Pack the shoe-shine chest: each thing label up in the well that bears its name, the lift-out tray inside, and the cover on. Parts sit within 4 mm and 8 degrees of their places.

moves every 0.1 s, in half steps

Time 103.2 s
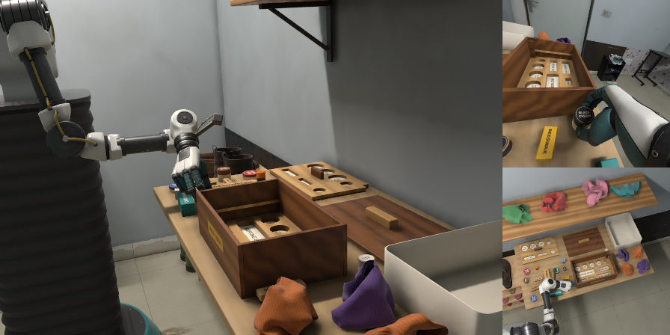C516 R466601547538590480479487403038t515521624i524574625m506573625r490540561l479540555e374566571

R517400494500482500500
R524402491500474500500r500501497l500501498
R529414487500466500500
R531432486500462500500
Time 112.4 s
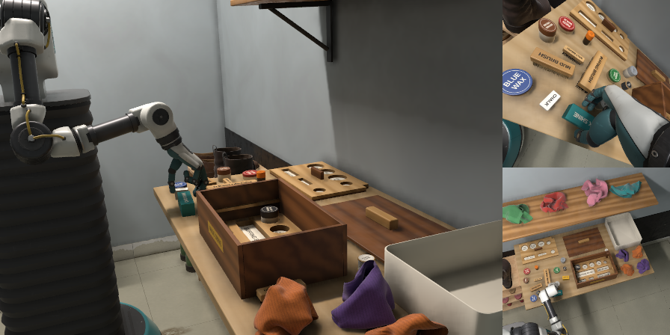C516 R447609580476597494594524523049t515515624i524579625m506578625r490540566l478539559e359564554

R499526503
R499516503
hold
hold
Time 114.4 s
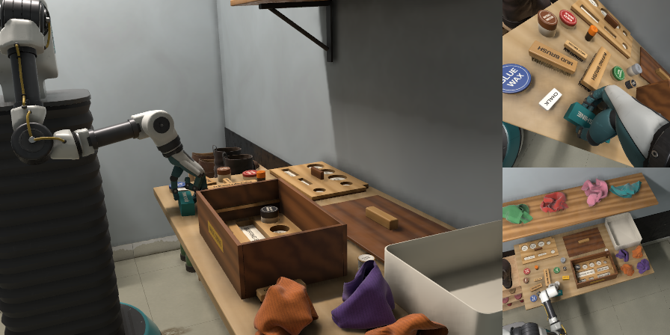C516 R447614580477597494594524523033t515523624i524571625m506570625r490540563l479539557e359564556

R501476502l501500498
R502458499r500500497l500500498
R502442495
R508428486499500503500r500501497l500500498
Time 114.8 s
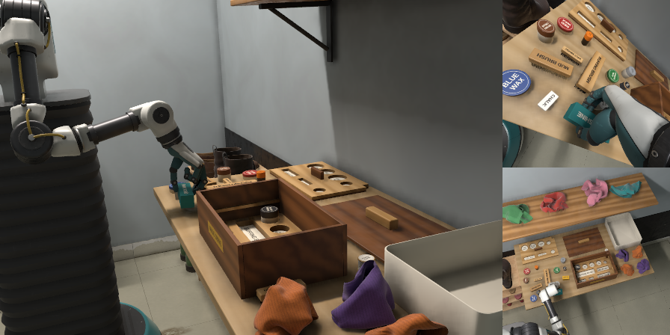C516 R448607580477597494594524522033t515523624i524570625m506570625r490540560l479540555e361562552

R514418475
R524416461499502503500r500501497l500501498
R531428446499504503500
R537442433499504503500
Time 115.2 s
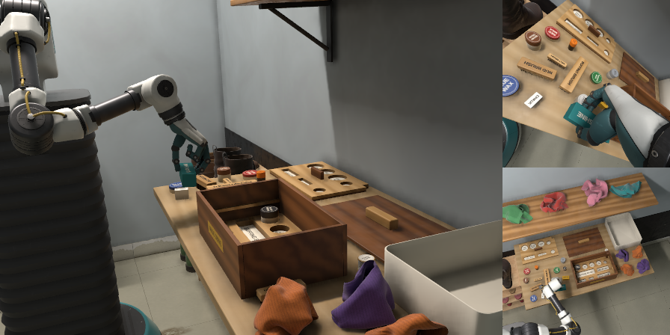C516 R452589571475597494594526521033t515523624i524570625m506570625r490541557l478541552e370548533

R541456423499504503500r499501499l500501499
R546470417499504503500
R547482414499506503500
R547492414499506503500
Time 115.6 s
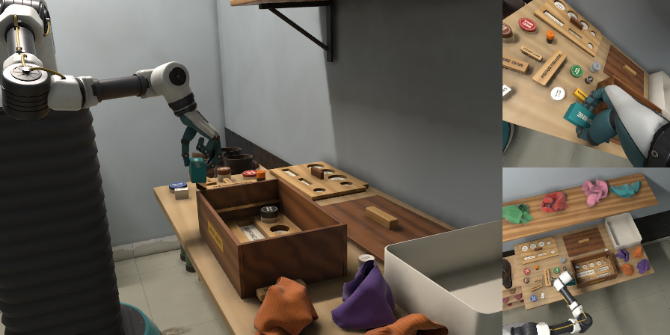C516 R462583552472596494594528517033t515523624i524570625m506570625r490542556l478542551e378526518

R547496414497504503500
R549496413497504503500
R545498415499504503500
R543498420497504503500
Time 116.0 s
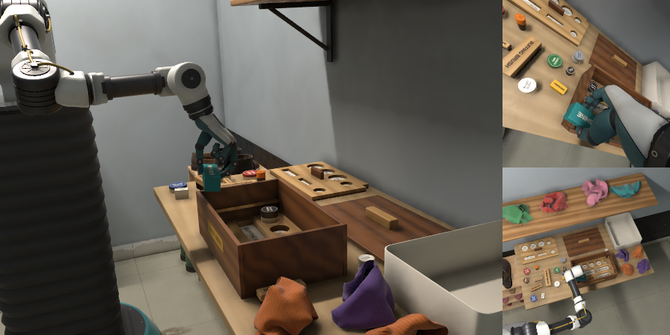C516 R472582533469595494594531514033t515523624i524570625m506570625r490542556l478542551e384526521

R536498431496504501500
R525498452498504501500
R509496479
hold
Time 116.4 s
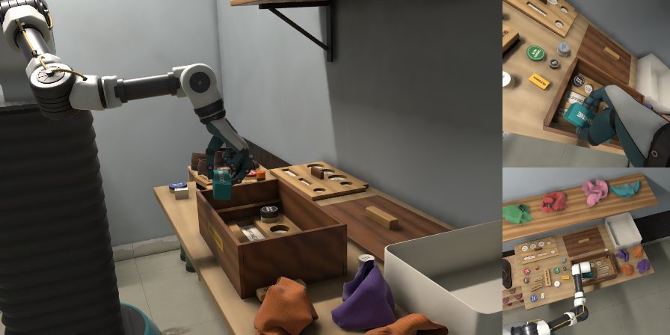C516 R478583522468594495594533511033t515523624i524570625m506570625r490542556l478542551e391529526

hold
hold
hold
hold
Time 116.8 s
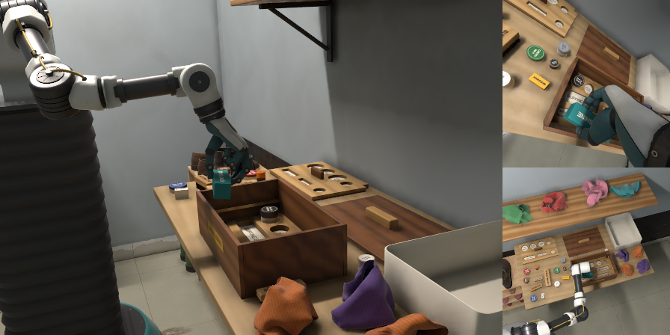C516 R478583522468595494594532511033t515523624i524570625m506570625r490542556l478542551e391529526

B499498501
B497494503
B494490505
B491486507
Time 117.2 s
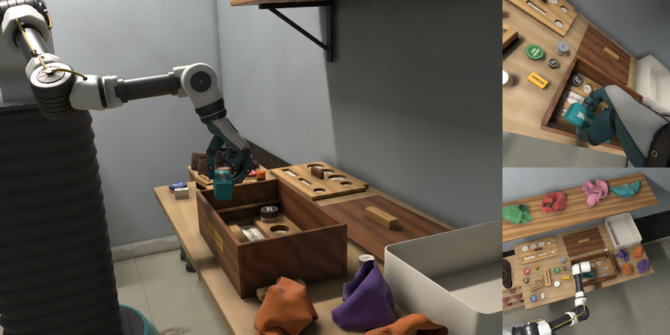C516 R479583520468594493594533512033t515523624i524570625m506570625r490542556l478542551e391529524

B489482509
B487477511
B486474512
B484472514
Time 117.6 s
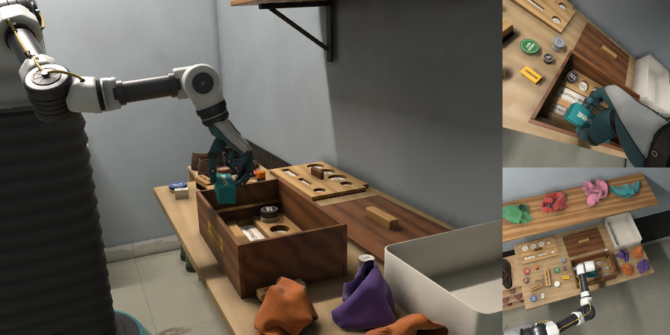C516 R480583514468595492593532515033t515523624i524570625m506570625r490542556l478542551e393529515

B482469515
B481467516
B481466516
B481465517
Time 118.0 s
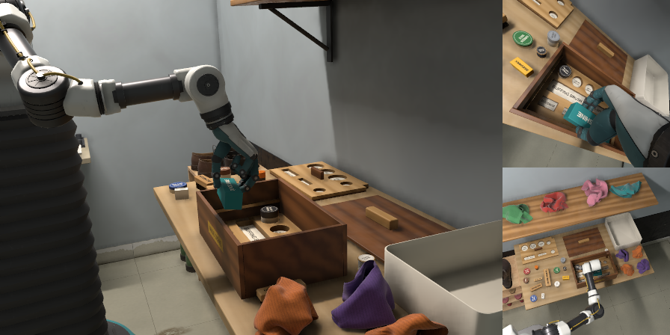C516 R483583504469595491592532520033t515523624i524570625m506570625r490542556l478542551e395529502

B480465517
B480466517
B481466517
B482467516
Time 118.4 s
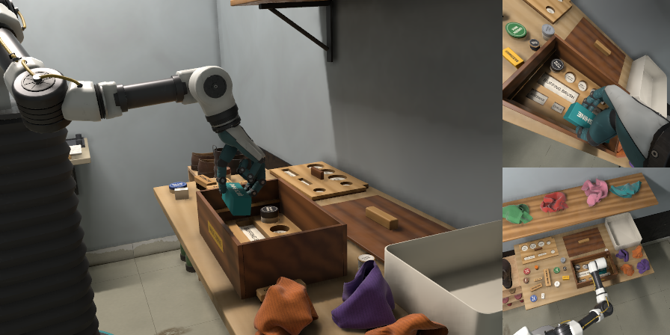C516 R487583495469595489591532525033t515523624i524570625m506570625r490542556l478542551e399529488

B483469515
B484472513
B486476512
B488479510
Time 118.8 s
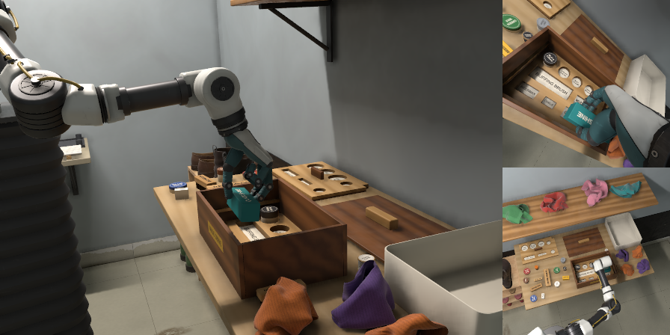C516 R490583487470595488590532528033t515523624i524570625m506570625r490542556l478542551e403529476

B490483508
R499496503 B492487507
B495491505
hold
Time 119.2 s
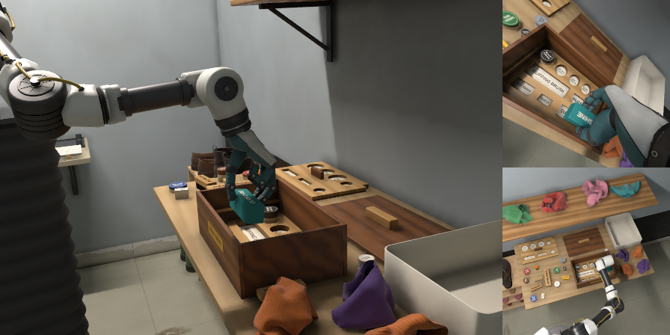C516 R491583484470595487590532530033t515523624i524570625m506570625r490542556l478542551e405529471

Rt500513498i500493499m499492498r500501499
hold
hold
hold
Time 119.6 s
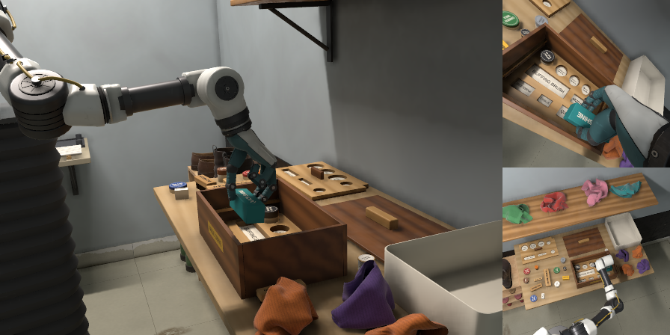C516 R492582485470595487590533530033t515522624i525570626m506570626r490543556l478542551e405529471

R497498499
R497506497499500496500
R495518498499500492500
R494538500499500492500
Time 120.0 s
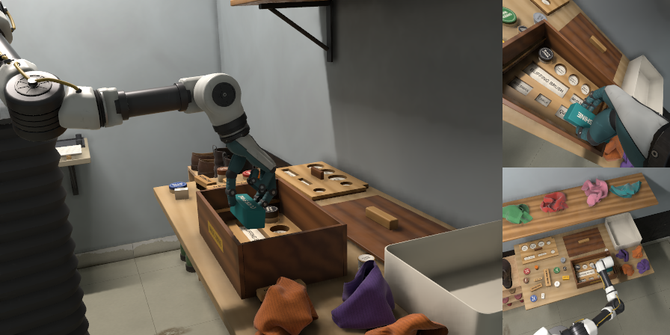C516 R491586484474596487591529530033t514522624i525570626m506570626r490543556l478542551e403529470

R494560500
R496570501
R499568503
R499556503
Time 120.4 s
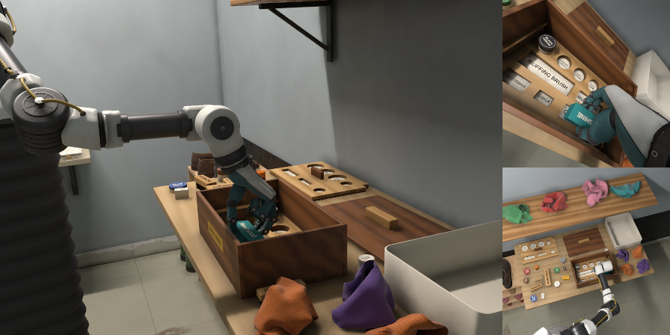C516 R491601484474596487591529530033t514522624i525570626m506570626r490543556l478542551e402537476

R496544501
R496524501
R498504501499500498500t502514497m500493497
hold
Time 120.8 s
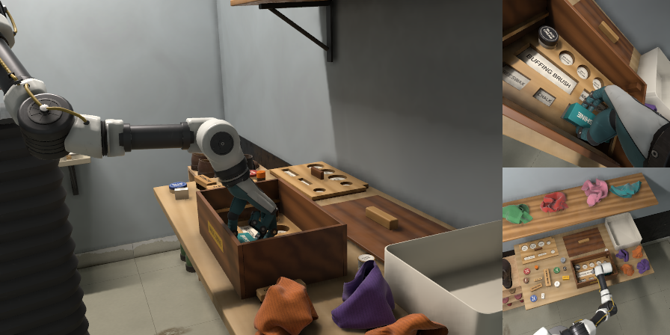C516 R491606484475596487591528530033t515522624i525570626m506570625r490543556l478542551e402541479

hold
hold
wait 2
R496494501
hold
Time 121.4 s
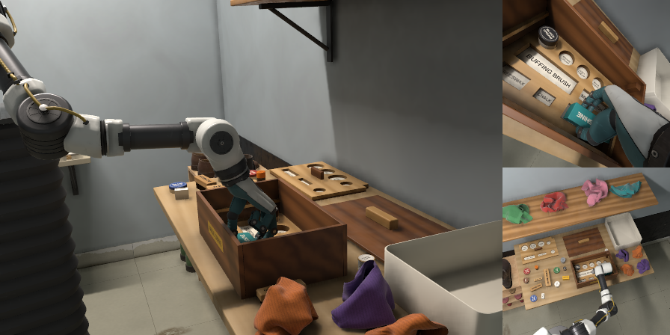C516 R491606484475596487591528530033t515522624i525570626m506570625r490543556l478542551e402540479

hold
hold
R496498501501500502500
R496500501503500503500
R497500503
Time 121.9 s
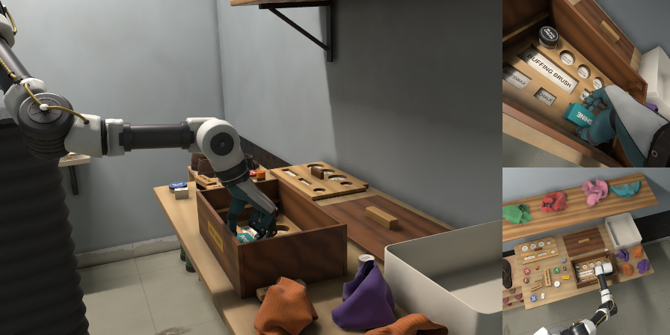C516 R491606484473596488591529530033t515522624i525570626m506570625r490543556l478542551e402540479

R497502503
R498504501
R498502501
R500500504
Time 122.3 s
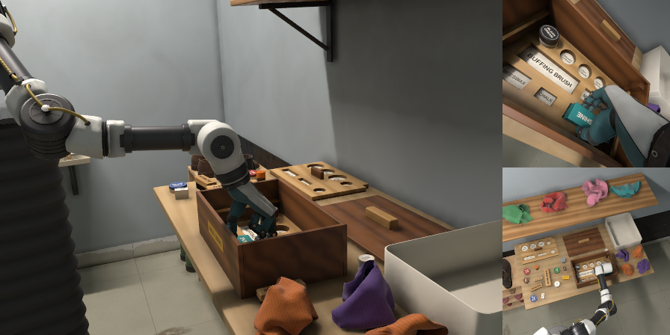C516 R491608484473596488591529530033t515522624i525570626m506570625r490543556l478542551e403541480

R500500506
R500502504
R498504501502500499500
R497506499504500500500
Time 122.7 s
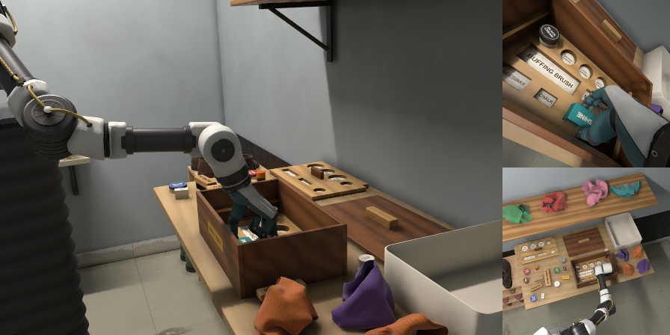C516 R491609484473596489591529531033t515522624i525570626m506570625r490543556l478542551e403541482

R497508497
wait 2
R496498501500500500500
hold
Rt501511498i499495499m500495499
